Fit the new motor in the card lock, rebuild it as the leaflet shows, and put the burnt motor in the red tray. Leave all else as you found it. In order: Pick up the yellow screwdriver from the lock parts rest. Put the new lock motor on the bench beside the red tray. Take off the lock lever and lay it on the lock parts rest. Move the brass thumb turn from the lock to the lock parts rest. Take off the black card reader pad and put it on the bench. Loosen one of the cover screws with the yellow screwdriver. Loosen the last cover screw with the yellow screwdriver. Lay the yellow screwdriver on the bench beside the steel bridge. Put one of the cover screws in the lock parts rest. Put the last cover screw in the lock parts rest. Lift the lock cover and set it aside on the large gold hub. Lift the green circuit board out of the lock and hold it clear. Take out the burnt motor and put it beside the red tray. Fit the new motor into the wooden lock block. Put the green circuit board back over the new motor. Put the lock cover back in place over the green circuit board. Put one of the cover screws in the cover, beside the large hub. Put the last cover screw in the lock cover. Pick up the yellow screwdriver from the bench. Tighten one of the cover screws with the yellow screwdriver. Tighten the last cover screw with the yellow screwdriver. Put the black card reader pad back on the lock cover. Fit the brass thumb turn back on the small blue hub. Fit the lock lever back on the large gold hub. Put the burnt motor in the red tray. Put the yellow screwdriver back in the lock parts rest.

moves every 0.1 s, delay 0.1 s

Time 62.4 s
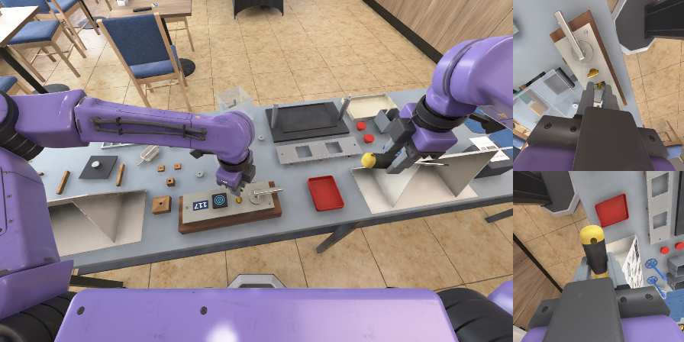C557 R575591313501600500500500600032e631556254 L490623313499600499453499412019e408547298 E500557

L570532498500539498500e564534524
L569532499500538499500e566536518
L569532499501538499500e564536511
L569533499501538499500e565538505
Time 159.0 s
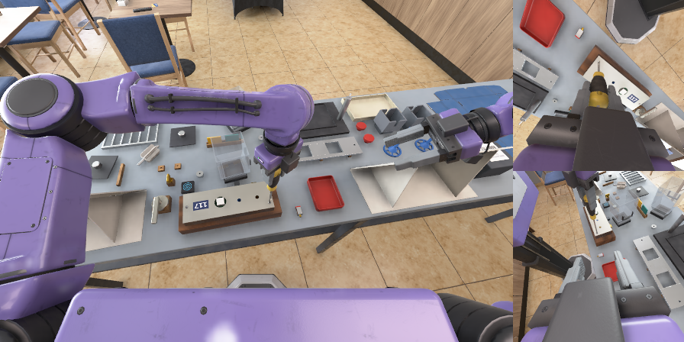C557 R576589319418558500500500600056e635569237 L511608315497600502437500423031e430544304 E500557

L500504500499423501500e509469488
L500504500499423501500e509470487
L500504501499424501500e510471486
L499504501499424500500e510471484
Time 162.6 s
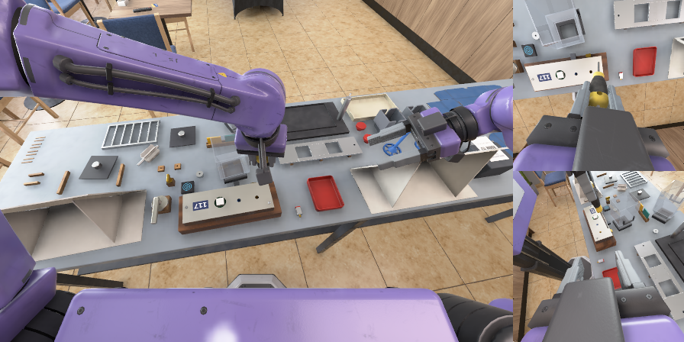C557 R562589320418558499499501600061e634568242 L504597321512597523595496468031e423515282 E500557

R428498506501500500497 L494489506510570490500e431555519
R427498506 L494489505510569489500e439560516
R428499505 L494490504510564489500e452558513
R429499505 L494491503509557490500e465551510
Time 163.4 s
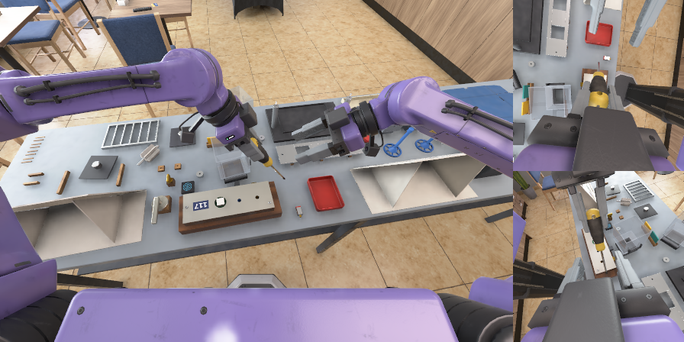C557 R520589323419558499499500600058e628562265 L501592323548588501506498400031e398542289 E500557

R459519500
R463522500
R468521500
R474518500
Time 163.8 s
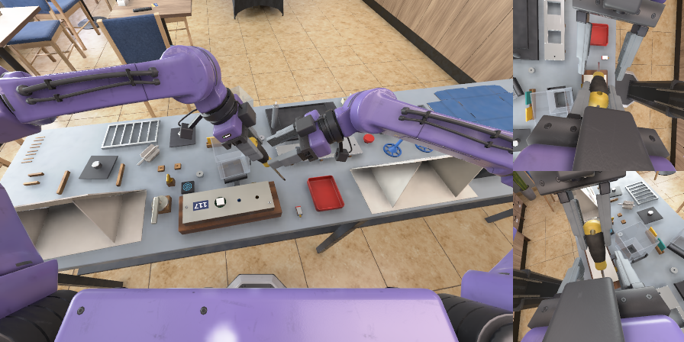C557 R505596323418558499499500600058e621560278 L501592323548588500501499400031e397543290 E500557

R483512500
R492506500500500501460
R497502500500500501460
R500500500500500500460
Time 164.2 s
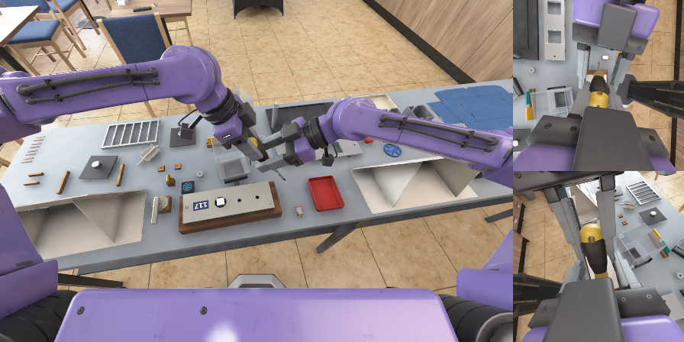C557 R501599323418557499499500600031e619561281 L501592323548588500501499400031e398543290 E500557

R500500500500500500469
L500499500500500499500
hold
hold
hold
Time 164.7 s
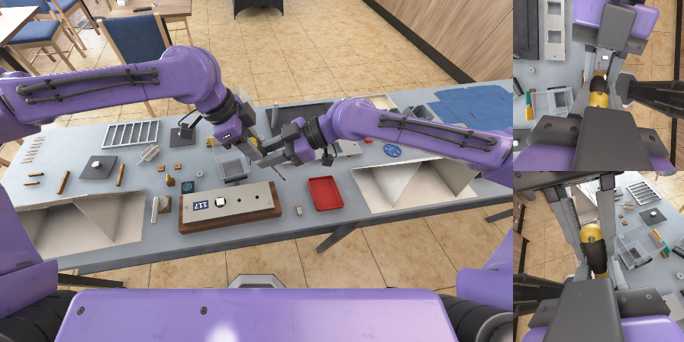C557 R501599323418557499499500600031e619560281 L501592323548588500501499400031e397543290 E500557

L500499499500500500527
hold
L500500500
hold
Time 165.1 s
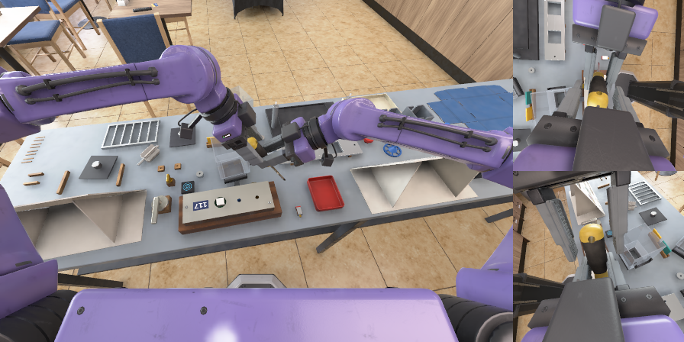C557 R501599323418557499499500600031e618561281 L501592323548588500501499400058e397543290 E500557

hold
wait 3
L497496499
L492488499
L483480499500502500500
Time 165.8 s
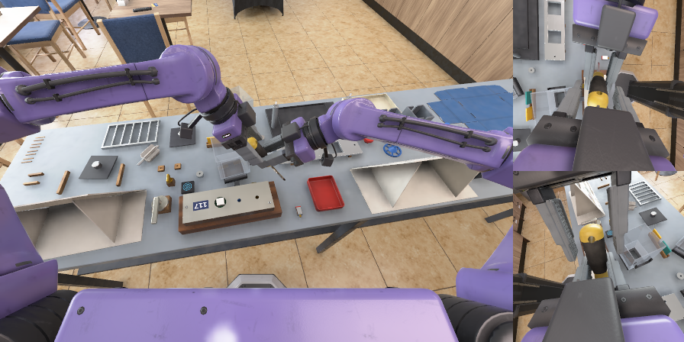C557 R501599323418557499499500600031e618561281 L500591323548588500501499400058e397543290 E500557

L472474497501505501500
R500503501502497499500 L462486494503511504500
R501508505505492497500 L455510491506520507500e477514485
R503517511509483494500 L452536488507528510466e478523489
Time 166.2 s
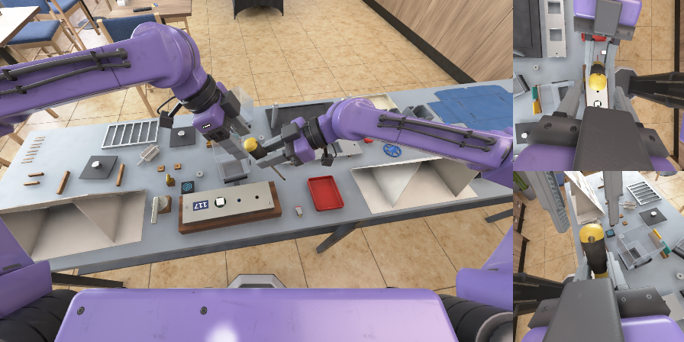C557 R501600324419558498496498600031e618561282 L490586322545589498491502400058e391543284 E500557

R505527518514474491500 L450552488508532512500e479527490
R507536523518466489500 L450558487508534513500e480527489
R509540526521461488500 L450560487508535514500e481526488
R510542527522458487500 L451560486509535514500
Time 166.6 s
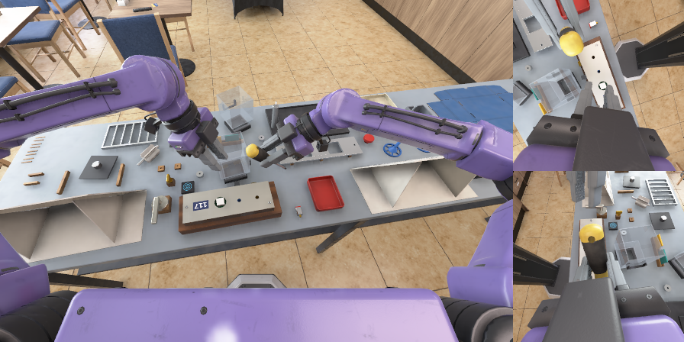C557 R503609330428568483463483591031e611564290 L474603317531595492456507411024e384552280 E500557

R511543528522457486500 L451560486509535513500
R511543529523457486500 L451559487509534513500
R511543530523458485500 L451559488509534513500
R511543532523458486500 L452557488509533513500
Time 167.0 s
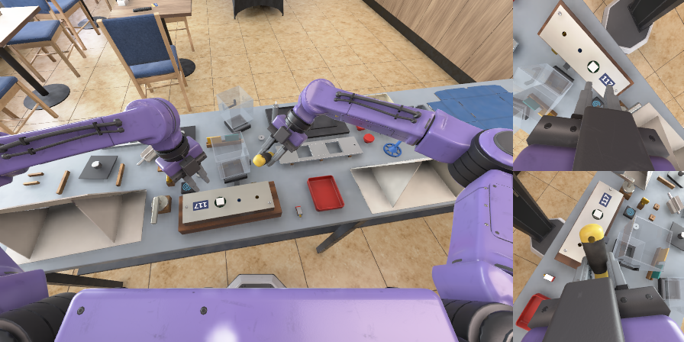C557 R507623339450583473423473558031e597567300 L458622314515599493424507435024e378560275 E500557

R512543533523458485500 L454555489508532512500
R513543533523457486500e461515515 L462548490507527510500e488522481
R512542534524457486500e463517513 L474539493505519507500
R512541535524457486500e468518509 L486527496
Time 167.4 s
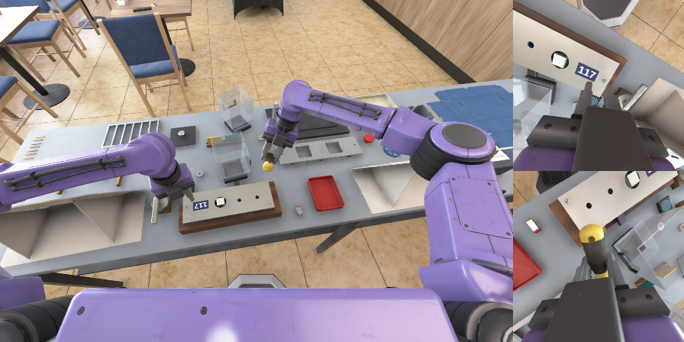C557 R511637350476594477403478509031e584571305 L446639311502600499408501462024e374567269 E500557

R512541537524457485500e471517506 L494515498501504502500
R511544534522462487500
R508548528518469489500
R505548519512479493500 L500500500
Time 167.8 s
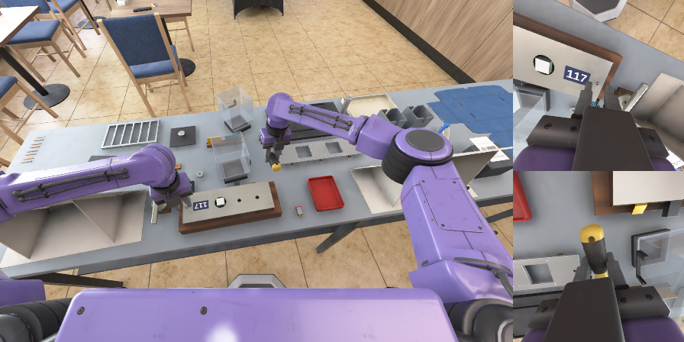C557 R514649359495600492406493467031e577576307 L444642310500600499406500465024e374568268 E500557

R503544510
R502536505
R500527502503499500500
R500519501
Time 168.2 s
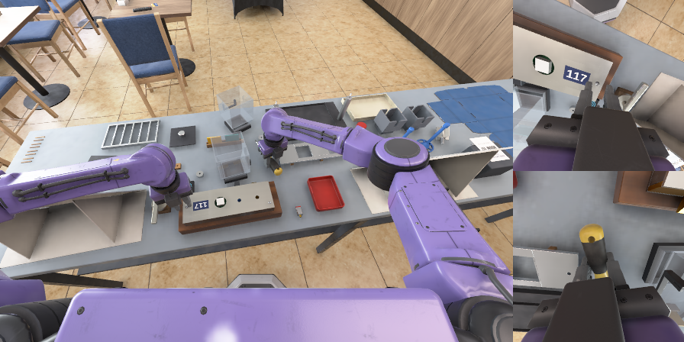C557 R514663363500600499411500454031e571582307 L444642310500600499406500465024e374568268 E500557

R500510500e499508499
R500504500500500500515
R500501500500500500514
R500500500
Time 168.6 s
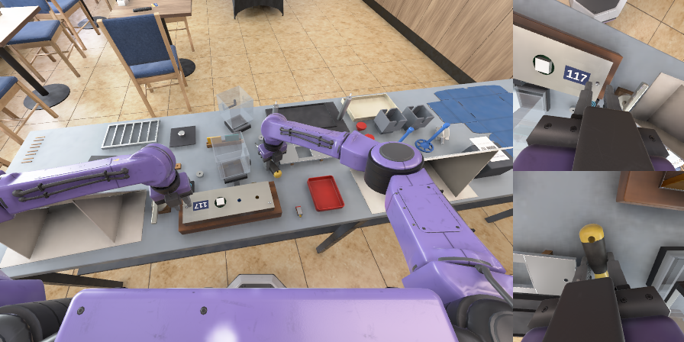C557 R514667363500600500411501454044e570585306 L444642310500600499406500465024e374568268 E500557

hold
hold
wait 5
R500492500 L501506501501500500500
R500483500 L501513502
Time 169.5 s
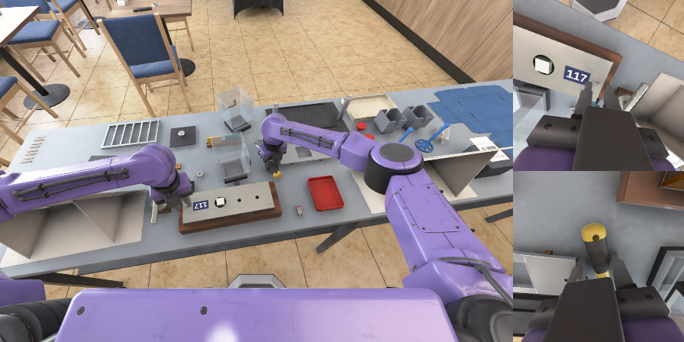C557 R514667363500600501411501454045e571585306 L444642310500600500406500465024e374568268 E500557

R500474500 L501518502
R501469499500501500500 L501518501
R507464495500507500500e518481500 L500513500
R514461490500515500500 L500507500501500500476
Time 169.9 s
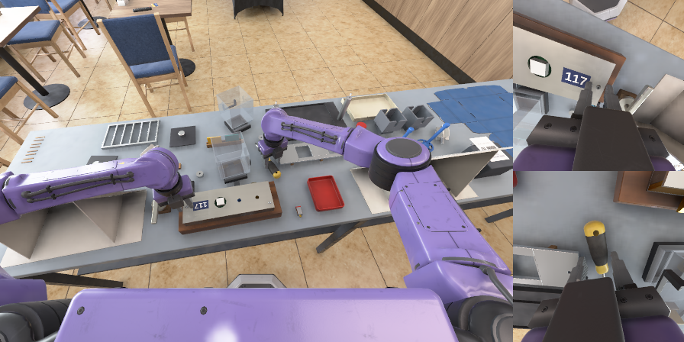C557 R515659363500600501411501454045e574579307 L444648311500600500406500465024e375570270 E500557

R526463483500528500500
R536468477499538500490
R542472472499546501500e551474484
R545474470499549501500
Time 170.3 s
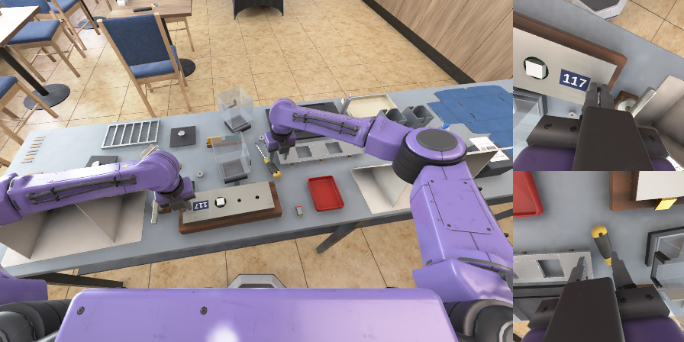C557 R523647358500600502401501483035e587571304 L444649311500600501406500465008e375570270 E500557

R546475469499550500500
R546475469499550500500
R546475469499550500500e543476470
R545475469499550500500e543480466 L501501499499497500500
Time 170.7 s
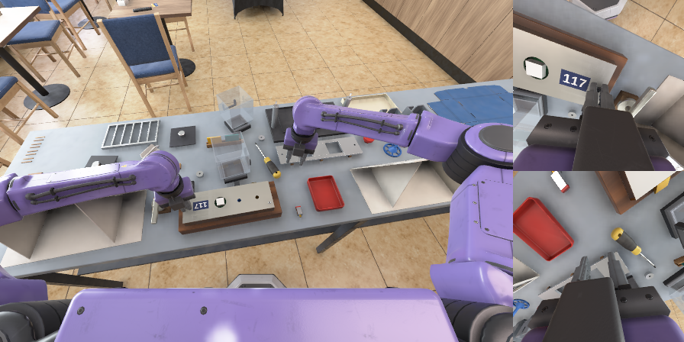C557 R535640350500600502405499530035e599564298 L444649311500600501406500465008e374570270 E500557

R546475469498550500500 L501501499499478500500
R545475469498550500500 L501500499500456500500
R544476470499549500500 L501500499500439500500e500498501
R541477472499546500500 L501500500500431499500
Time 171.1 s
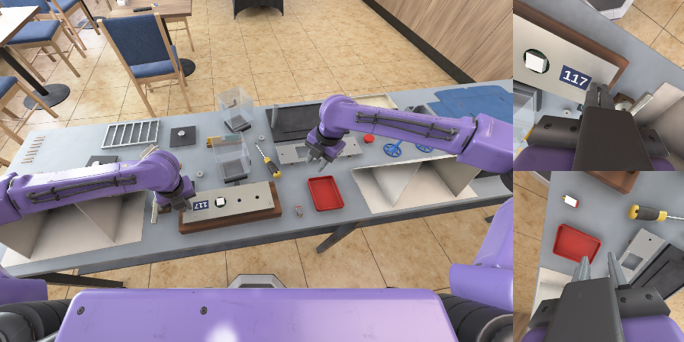C557 R550632340500600501434499576035e613558287 L444649311500600501414500449008e375569270 E500557

R535481477499538500500 L501500500500429499500
R526486483499529500500 L501500500500428499500e500498501
R516493489499518500500 L501500500500428500500
R508497495 L501500500500427500500
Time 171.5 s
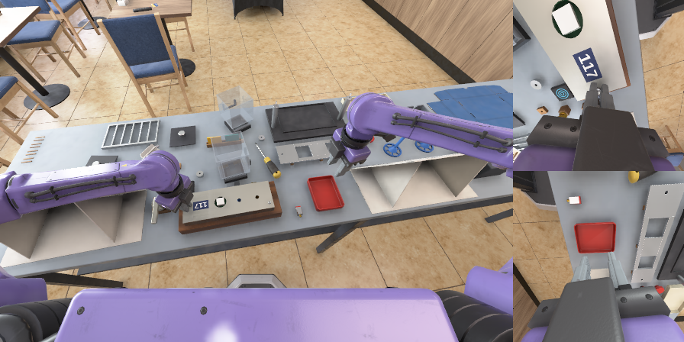C557 R562625332500600501476499597035e622555274 L444649311500600501484501401008e375568270 E500557

L501500500500427499500e502498502
L501500501500427499500
L501500501500428499500
L501499501500431499500e501498501
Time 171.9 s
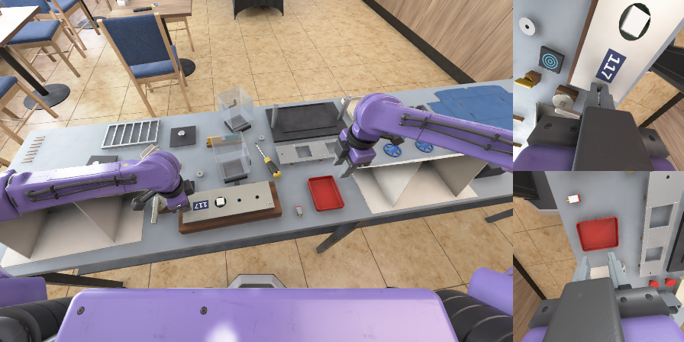C557 R563624331500600501482499598035e623555273 L444649311500600500560501420008e375567271 E500557

L501492501501450500500
L499484503
L492480511501495500500
L483483522500510500500
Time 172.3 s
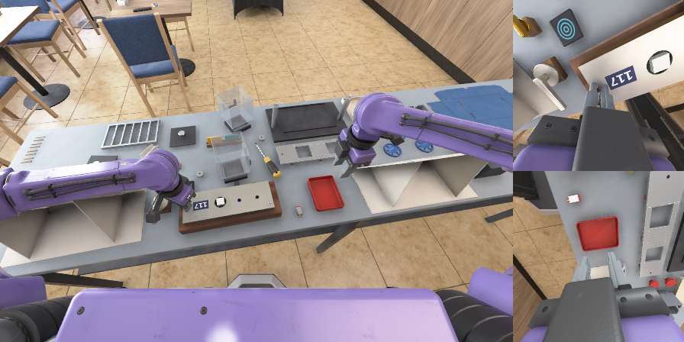C557 R563624331500600501482499598035e623555273 L444647311500600500591501459008e375566270 E500557

L471492535500522500500
L462502546500530500500
L456508553500534500500
L455511556500536500500e503507507
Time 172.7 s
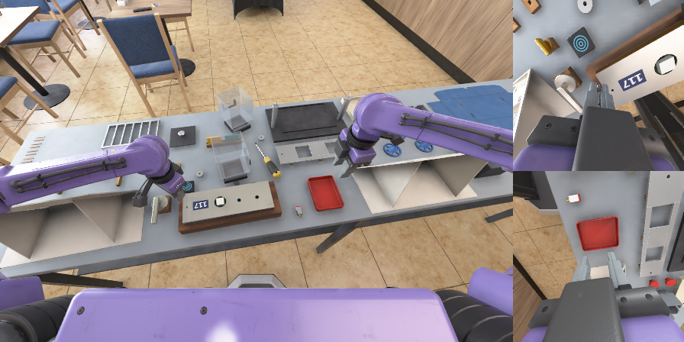C557 R563624331500600501481499598035e623555274 L435644322500600500580500440008e374566269 E500557

L454511556501537501500e506509512
L454511556501537501500e508509515
L454511556501537501500e511508520
L454512556501537500500e515509521
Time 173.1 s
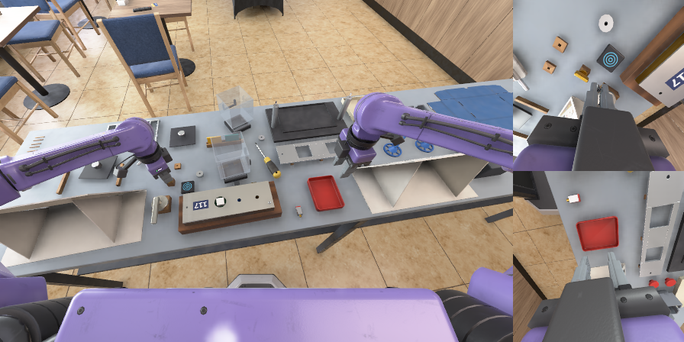C557 R563624331500600501481499598035e623555273 L420647340500600500550500413008e377568274 E500557

L457517553501535500500e517512524
L462521547501531500500e518514523
L473525533501522501500e516515519
L485525518
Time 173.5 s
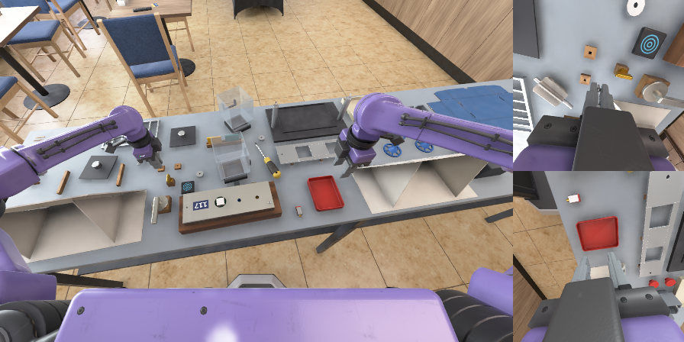C557 R563625331500600501481499598035e623555273 L407653356501600499515499401008e382572281 E500557

L494518508
hold
L500503501501501500500
L500501500
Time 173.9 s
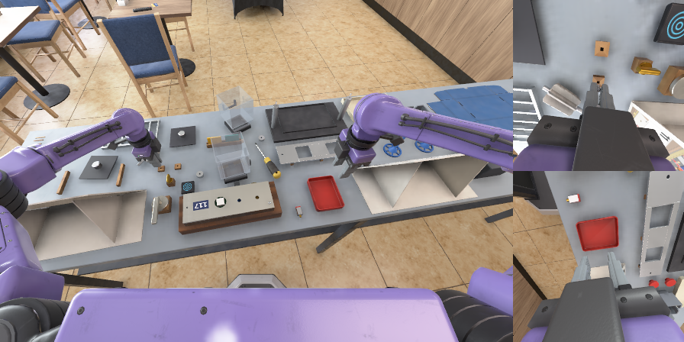C557 R563625331500600501481499598035e623555273 L404658359500600500508500400008e384575283 E500557

hold
hold
L500502499
L499505499
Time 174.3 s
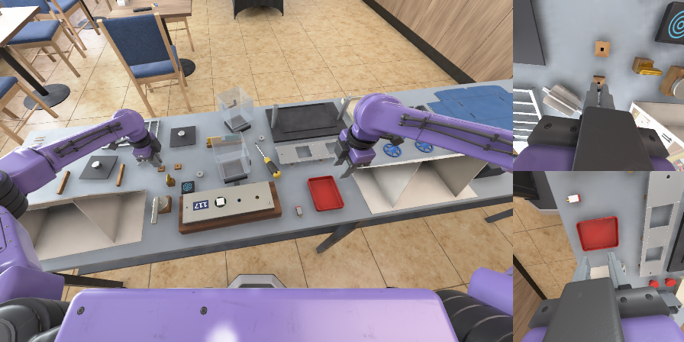C557 R563625331500600501481499598035e623555273 L404658359500600501507501400008e384575283 E500557

L499508499499500500500
L499510500
L500510500
L501510500
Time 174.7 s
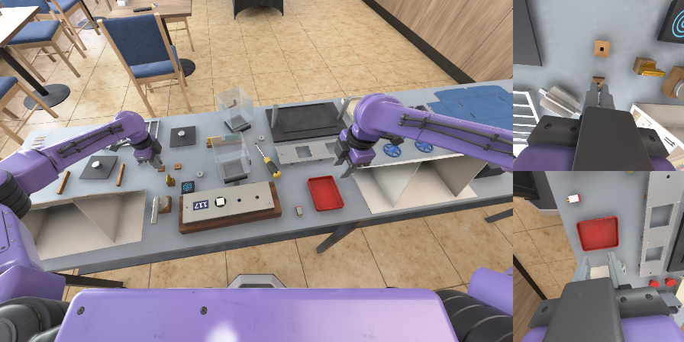C557 R563625331500600501481499598035e623555273 L404661359500600500507500400008e385576284 E500557

hold
hold
hold
hold
L500502500
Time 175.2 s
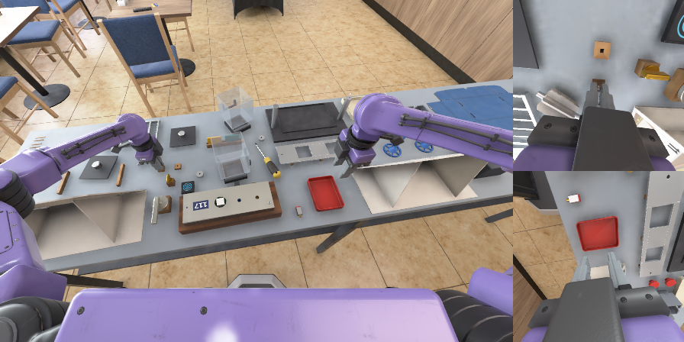C557 R563625331500600501481499598035e623555274 L404663359500600500507500400008e385576284 E500557

L500504500
hold
L500503500500500500516
hold
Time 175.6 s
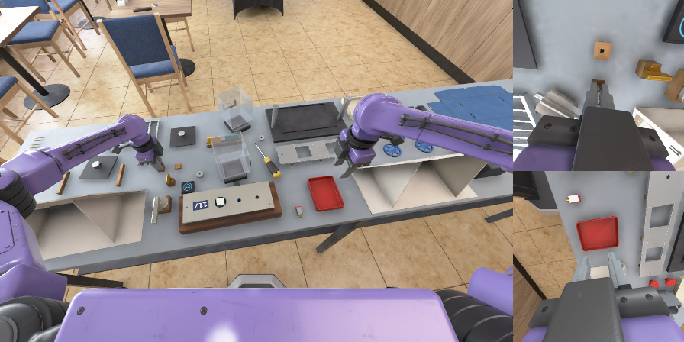C557 R563625331500600501481499598035e623555274 L404664359500600500507500400019e385577284 E500557

L500501500
hold
L500498500
L500491500
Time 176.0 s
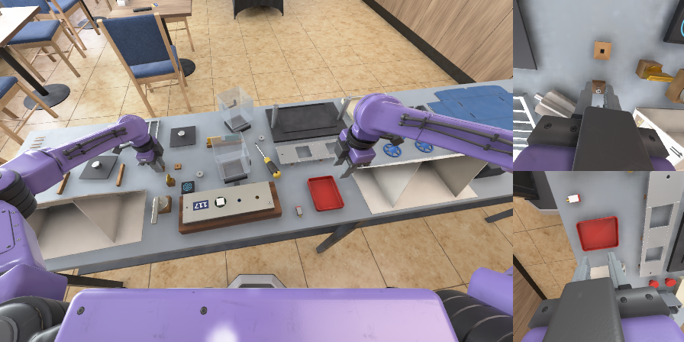C557 R563625331500600501481499598035e623555273 L404664359500600500507500400024e385577284 E500557

L500480500
L500464500
L499449500e490483490
L500437499
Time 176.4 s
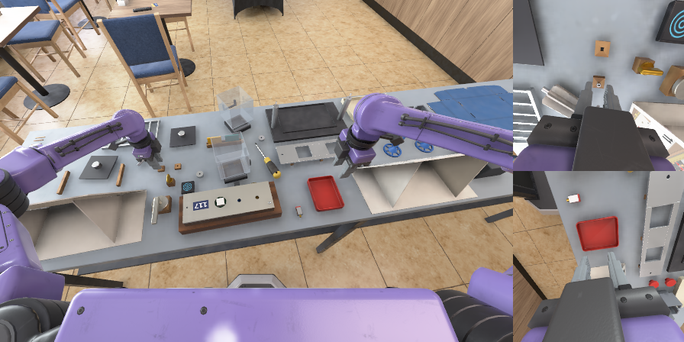C557 R563625331500600501481499598035e623555273 L404655359500600500507500400024e383573282 E500557

L501431499
L504428498500501500500
L510430495500504500500
L526442489499509500500e497481494
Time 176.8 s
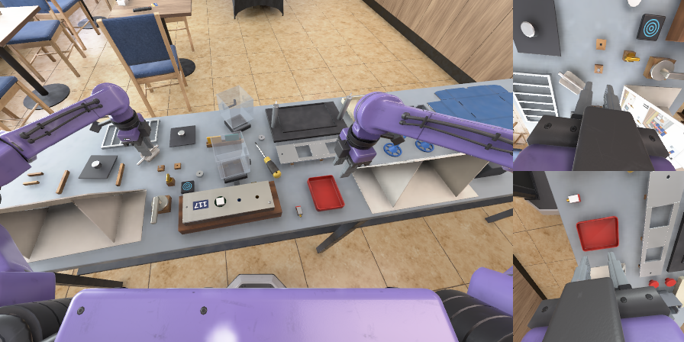C557 R563624331500600501481499598035e623554273 L405635359500600501507501400024e381567280 E500557

L543458482499515500500e499487497
L557476476499520500500e501491500
L564489473499522500500e504496505
L568496471499524500500
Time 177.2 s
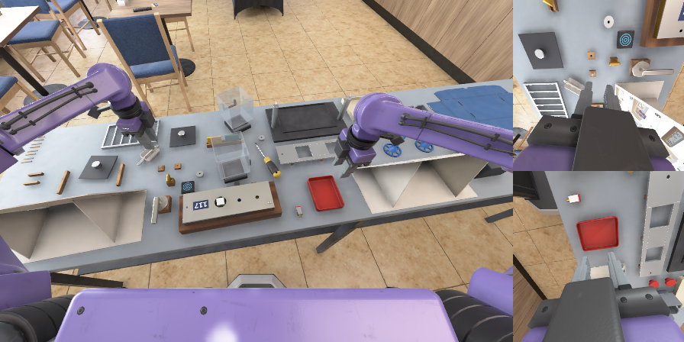C557 R563624331500600501481499598035e623555274 L420622352500600501488501401024e381561279 E500557

L569499471499524500500
L569500470500524499500
L568500470500524499500
L568500470500524499500e520498521
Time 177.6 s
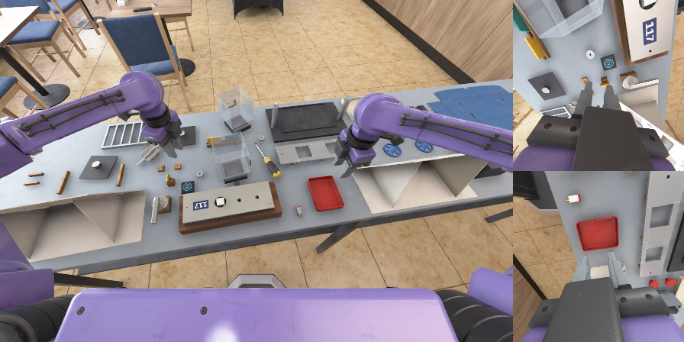C557 R563625331500600501481499598035e623555273 L442622343500600501462500407024e384560283 E500557

L568500471499524500500e524498524
L568500471499524500500e528498526
L568500471500524500500e532497527
L568499471500524499500e536496527
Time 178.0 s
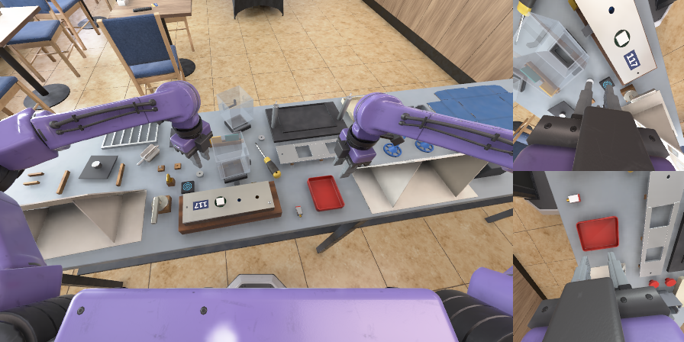C557 R563624331500600501481499598035e623554273 L461622335499600500442500419024e390559289 E500557

L568499470500524499500e540497527
L568500470500524499500e545499527
L568500470500523499500e549501526
L568501471500523499500e553502524
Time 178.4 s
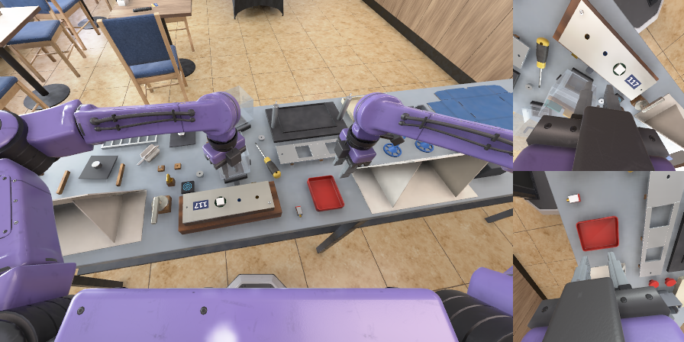C557 R563624331500600501481499598035e623555274 L486622325500600500420500440024e406558300 E500557

L567503472500523499500e554504521
L560514474500521499500e551509517
L550527478500518499500e544518513
L534541485500512500500e531526509
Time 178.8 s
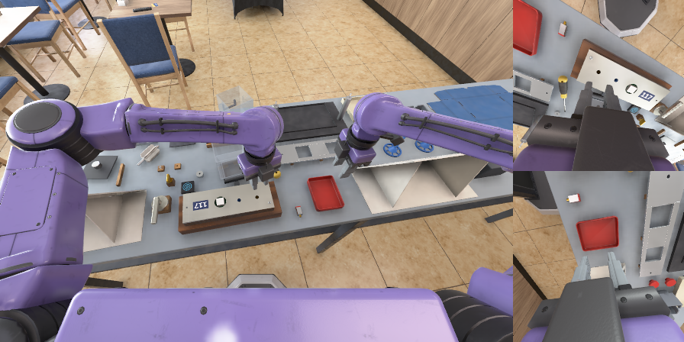C557 R563624331500600501481499598035e622554273 L506625316500600500408500460024e423560306 E500557

L519548492500507499500e520532506
L508545497e510528504
L502537499e504523501
L500523500e501515500
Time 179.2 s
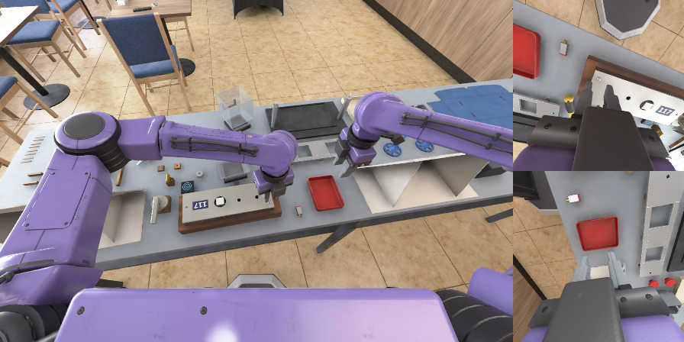C557 R563624331500600501481499598035e623554273 L511637314500600500406500466024e428567307 E500557

hold
L499504501
hold
hold
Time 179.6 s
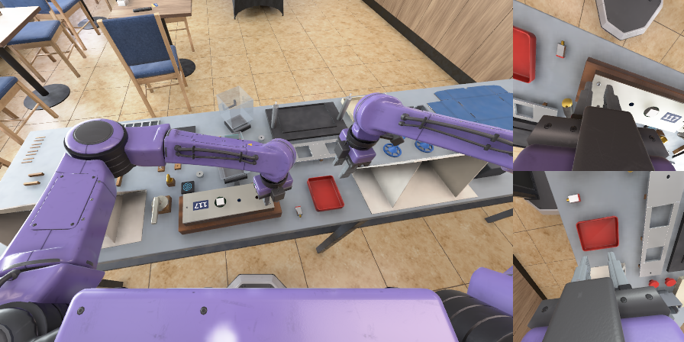C557 R563625331500600501481499598035e623555274 L511642314501600500406500466024e429571308 E500557

hold
L500500500
L500501500
L500507500500500501500
L500514501
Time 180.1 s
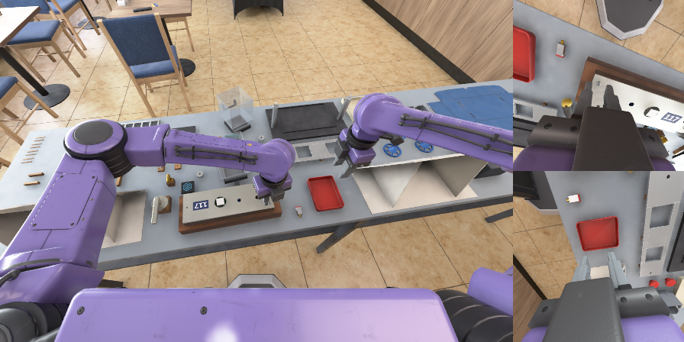C557 R563625331500600501481499598035e623555274 L511643315500600500406500466024e428571308 E500557

L499519501
L500519500
L500514500
L500507500500500500476
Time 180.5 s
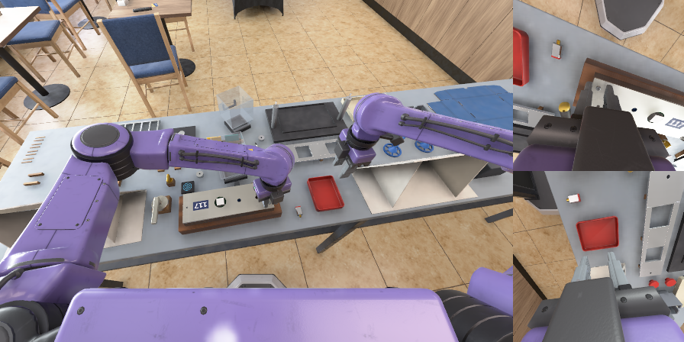C557 R563625331500600501481499598035e623555273 L511648315500600500406500466024e429573307 E500557

hold
hold
hold
L500500499500496500500
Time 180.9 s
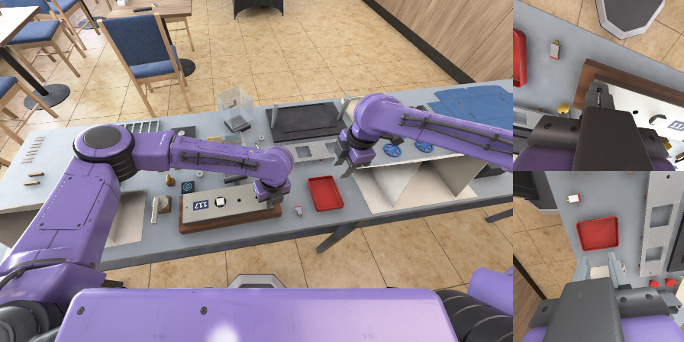C557 R563625331500600501481499598035e623555273 L511649315500600500406500466008e430574307 E500557

L500500499500478500500e499499500
L500500499500456500500
L500500500500439500500e503489501
L500500500500432500500
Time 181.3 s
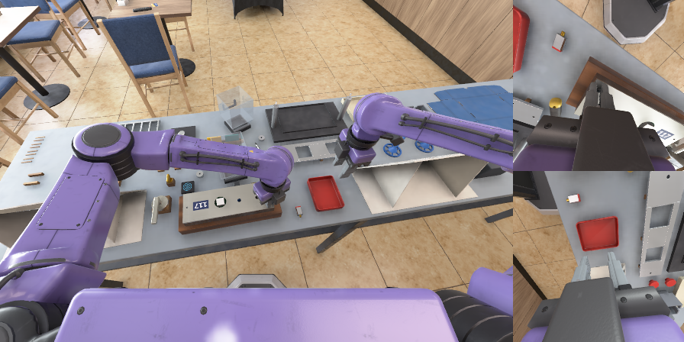C557 R563625331500600501481499598035e623555273 L511649315500600500425500434008e430572308 E500557

L500500500500429500500e506484501
Re501504500 L500500500501428500500
L500500500501428500500
L500500500500428500500e509481500
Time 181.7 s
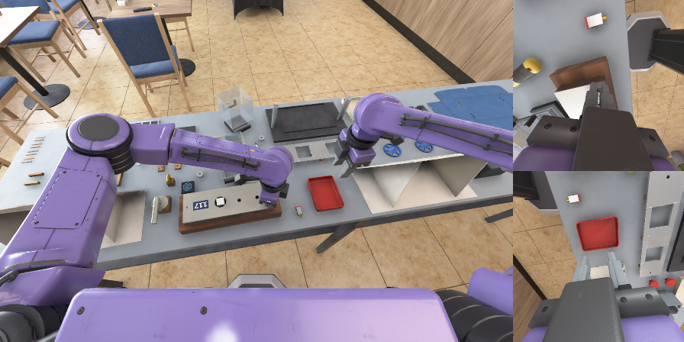C557 R563624331500600501481499598035e623555274 L511649315500600500494500400008e432566308 E500557

L500500500500428500500
L500500500500428500500e509481499
L500500500500428500500
L500498500500432500500e508479497
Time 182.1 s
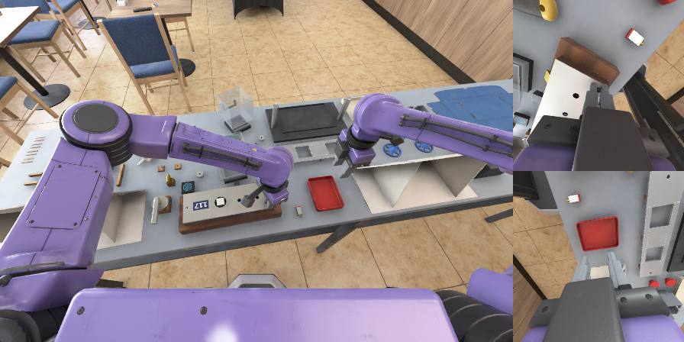C557 R563625331500600501481499598035e623556274 L511649315499600500567500426008e435560308 E500557

L500491501500450500500
L500482500500471500500
L500467501e495478495
L499455500e491476494
